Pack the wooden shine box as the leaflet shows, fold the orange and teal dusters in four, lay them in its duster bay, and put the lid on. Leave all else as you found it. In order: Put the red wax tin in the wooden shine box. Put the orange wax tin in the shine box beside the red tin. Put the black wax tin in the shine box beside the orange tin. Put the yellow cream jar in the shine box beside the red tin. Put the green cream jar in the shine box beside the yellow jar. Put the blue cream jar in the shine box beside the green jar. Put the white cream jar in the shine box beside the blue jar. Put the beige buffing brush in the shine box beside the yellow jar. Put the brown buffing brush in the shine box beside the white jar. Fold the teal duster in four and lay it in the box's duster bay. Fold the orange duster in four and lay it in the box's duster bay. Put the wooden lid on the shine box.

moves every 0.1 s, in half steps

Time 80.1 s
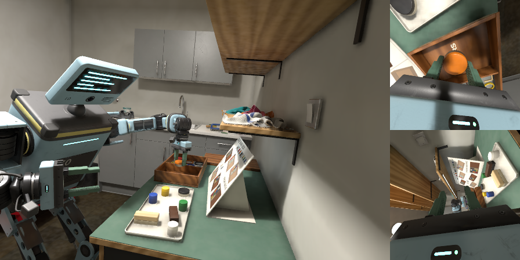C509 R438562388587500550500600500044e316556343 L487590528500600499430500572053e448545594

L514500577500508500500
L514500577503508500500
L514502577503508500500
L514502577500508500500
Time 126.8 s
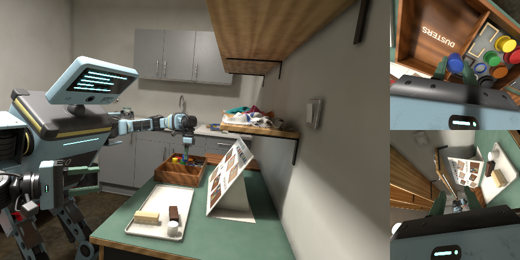C509 R438562388587500550500600500044e316556343 L495589551500600500491500600035e439549603

L526500582500494500500
L526500582500492500500
L526502582502492499500
L524514576502494499500
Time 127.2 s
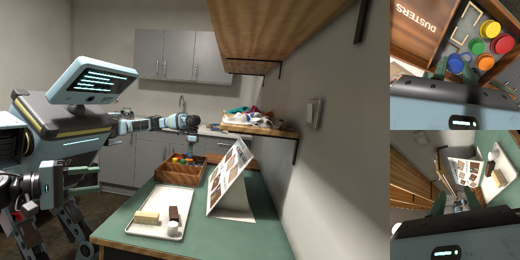C509 R438562388587500550500600500044e316556343 L500589569500600500486500599035e435550607

L521528566500494500500
L513544541
L504554517
L501550504
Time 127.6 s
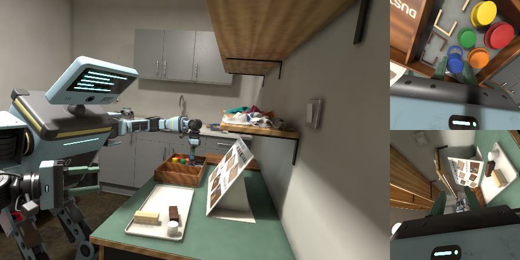C509 R438562388587500550500600500044e316556343 L503598579499600500483500599035e433552608

L500536500
hold
L499504498
hold
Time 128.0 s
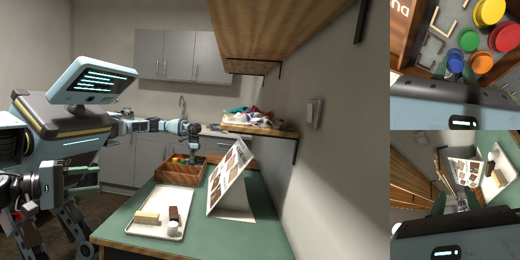C509 R438562388587500550500600500044e316556343 L503602579500600500483500599035e432553609

hold
hold
L500504500
L500508497
L499514498
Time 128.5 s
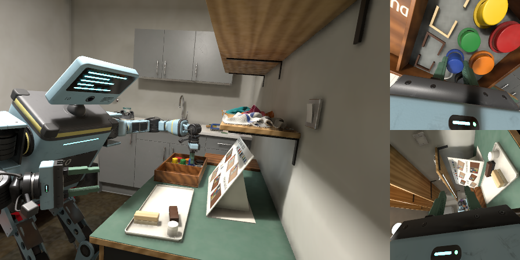C509 R438562388587500550500600500044e316556343 L503604578500600500483500599035e432553609

L499516498
L500512500
L500508500
hold
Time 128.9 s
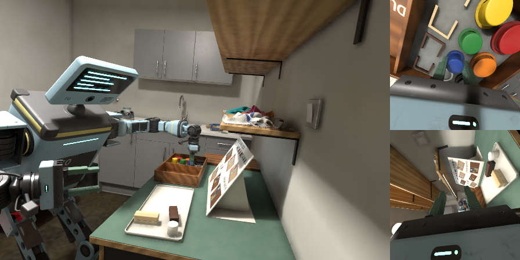C509 R438562388587500550500600500044e316556343 L503605578500600500483500599035e432553609

hold
L500506500500500500510
L500506500500500500507
hold
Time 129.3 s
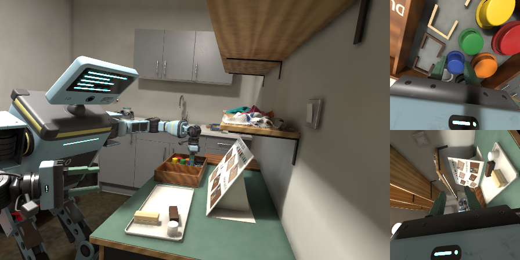C509 R438562388587500550500600500044e316556343 L503606578500600500483500599042e432554609

hold
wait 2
L500480500
L500456500
L501432494
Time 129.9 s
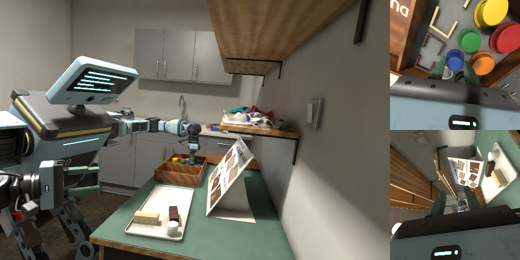C509 R438562388587500550500600500044e316556343 L503602578500600500483500599042e432553609

L500422484
L496438467500506500500
L494464448499514498500e515488490
L493486428499518496500e518490488
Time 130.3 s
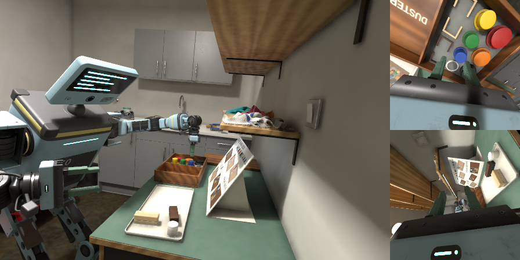C509 R438562388587500550500600500044e316556343 L502589572501600499488501599042e435551607

L490496412499520496503e521494485
L488502406497522497500e526498481
L489500405496522495500e531494477
L489500405496522495500
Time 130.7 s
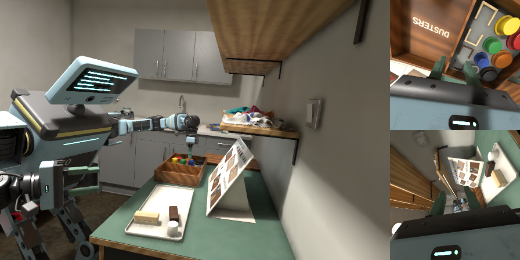C509 R438562388587500550500600500044e316556343 L500589552504600498504502600045e440550603

L488500406497522497500
L489500405497522497500
L489500405496522495500
L489500405498520494500
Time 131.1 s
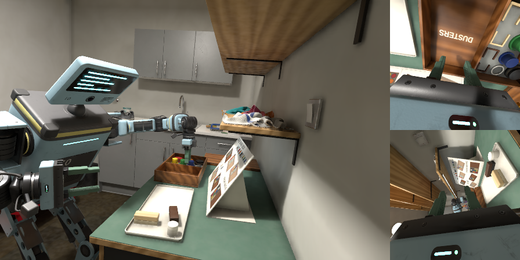C509 R438562388587500549500600500044e316556343 L497588532507600495520504598045e448549595

L488500406498520494500e537492454
L489500405497522497500e536490449
L489500405497522497500e537492444
L489500405496522495500e534496444
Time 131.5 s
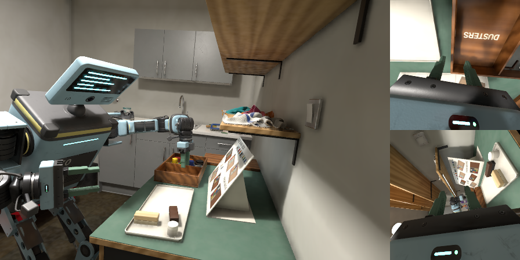C509 R438562388587500549500600500044e316556343 L495588511509599493536504593045e456547583

L488500406496522495503e533498439
L488500406496522495500e530494436
L489500405498522494500
L489498405498520494500
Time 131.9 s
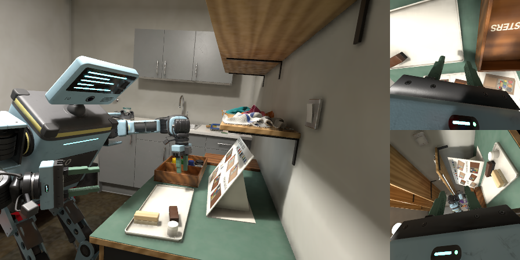C509 R438562388587500550500600500044e316556343 L492588491511599489551504586048e462546570

L489500405497520497500
L488500406497522497500
L488500406496522495500
L488500406496522495500
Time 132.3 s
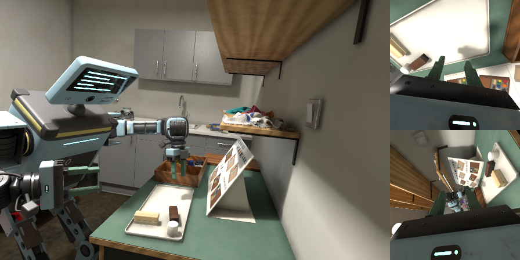C509 R438562388587500549500600500044e316556343 L489588471512598486564504577048e467546553

L489500405498522494500
L488500404498520494500
L488500404496520495500e499494420
L488500406496522495500e495494419
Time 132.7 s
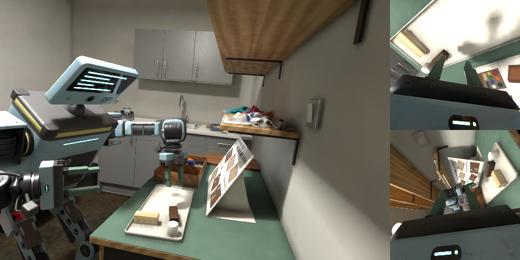C509 R438562388587500550500600500044e316556343 L487588450512598482575503566048e467546535

L489498408498522494503e491498420
L488498416498524494500e487496428
L493502425496524495500
L502508423496516495500
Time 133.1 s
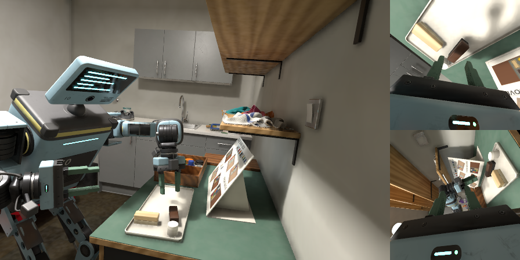C509 R438562388587500550500600500044e316556343 L484588432512597478586501552051e465545519

L509522420
L517528426
L524532441
L524528460
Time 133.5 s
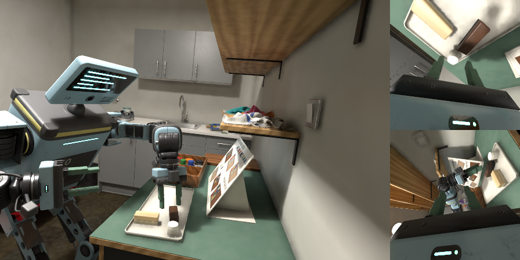C509 R438562388587500549500600500044e316556343 L487594416512597478587500549051e459548503

L517520473
L510510487
hold
hold
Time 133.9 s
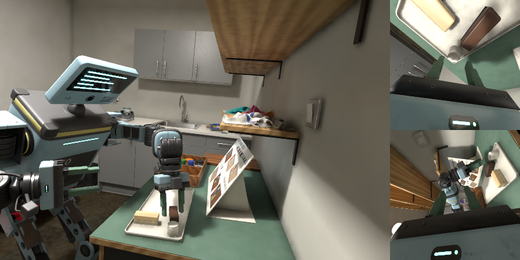C509 R438562388587500550500600500044e316556343 L490597413513597478587500550051e456549497

hold
hold
L503510497
L503520495500500500497
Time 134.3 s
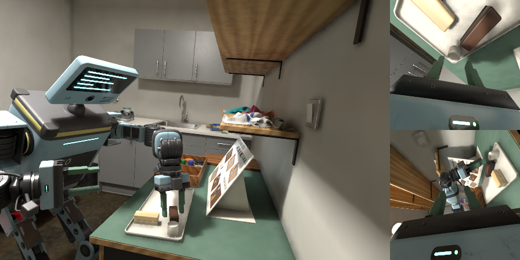C509 R438562388587500550500600500044e316556343 L490598412513597477587500550051e456550497

L502532490
L504538489500500500497
L504538489
L505532491
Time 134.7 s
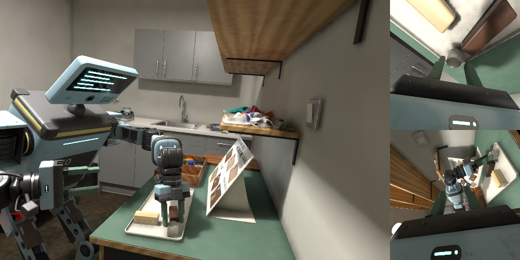C509 R438562388587500550500600500044e316556343 L491605410513597478587500550047e454554494

L502526493
L501518494
hold
L502502499
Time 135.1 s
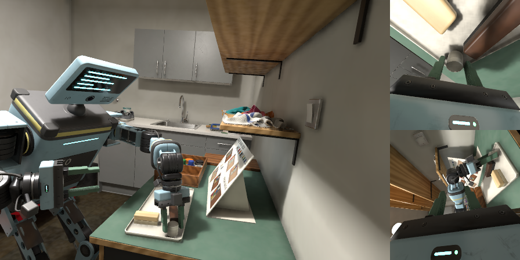C509 R438562388587500550500600500044e316556343 L491609409513597477587500550047e453556492

hold
L500500500
L500500500500500500460
L500500500500500500460
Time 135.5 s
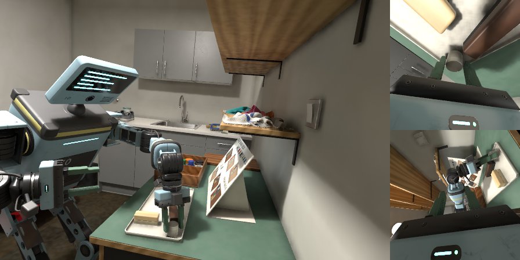C509 R438562388587500550500600500044e316556343 L491609409513597477587500550036e453556492

L500500500500500500460
L500500500500500500490
L500500500500500500490
L500500500500500500490
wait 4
L495484504
L492464509
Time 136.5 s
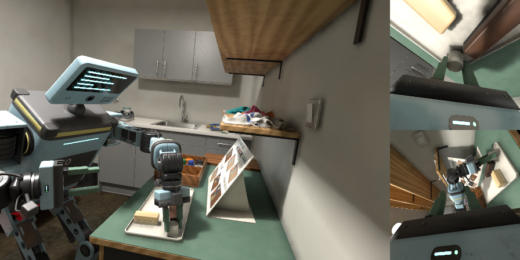C509 R438562388587500550500600500044e316556343 L491608409513597477587500550035e453555493

L487442516
L484428521
L485424528
L488432539
